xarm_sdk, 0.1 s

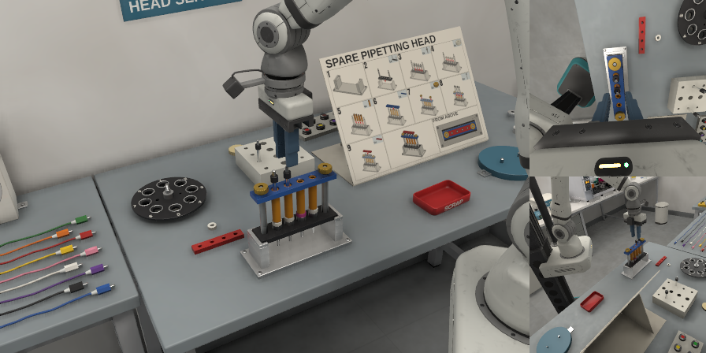R 468 -137 217, 1 0 -100, 69 -72 1, 27. Base. Camera 234 622 665, 29 -80 -52, -95 -31 -6
arm.set_servo_cartesian([467.7, -137.3, 217.5, 179.6, -0.1, 44.0])
arm.set_gripper_position(206)
base.move(0.0, 0.0, 0.0)

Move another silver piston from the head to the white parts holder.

arm.set_servo_cartesian([468.3, -135.4, 181.3, 179.7, -0.2, 43.7])
